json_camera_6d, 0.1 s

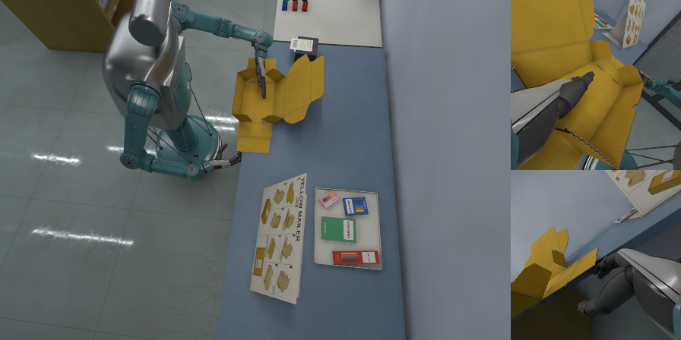R -112 -103 1287, 45 -76 46, 89 40 -22, 62, tips 15 8 124, 21 85 125, 4 86 125. L -38 -441 1335, -75 59 29, -64 -76 -9, 30, tips 55 -104 75, 27 -144 97, 4 -154 101. Base. Camera 1920, -3 -35 -93
{"right": {"position": [-0.112, -0.103, 1.287], "rotation": [0.011, -0.510, -0.860, 0.891, 0.395, -0.223], "gripper": 0.062, "thumb": [0.015, 0.008, 0.124], "index": [0.021, 0.085, 0.125], "middle": [0.004, 0.086, 0.125]}, "left": {"position": [-0.038, -0.441, 1.335], "rotation": [-0.172, 0.253, -0.952, -0.639, -0.764, -0.087], "gripper": 0.030, "thumb": [0.055, -0.104, 0.075], "index": [0.027, -0.144, 0.097], "middle": [0.004, -0.154, 0.101]}, "base": [0.000, 0.000, 0.000]}

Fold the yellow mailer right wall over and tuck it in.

{"right": {"position": [-0.110, -0.115, 1.265], "rotation": [-0.075, -0.575, -0.815, 0.905, 0.304, -0.297], "gripper": 0.062, "thumb": [0.015, 0.009, 0.124], "index": [0.021, 0.085, 0.125], "middle": [0.004, 0.085, 0.125]}, "left": {"position": [-0.037, -0.440, 1.343], "rotation": [-0.122, 0.294, -0.948, -0.627, -0.763, -0.156], "gripper": 0.030, "thumb": [0.055, -0.104, 0.075], "index": [0.027, -0.143, 0.097], "middle": [-0.018, -0.153, 0.097]}, "base": [0.000, 0.000, 0.000]}
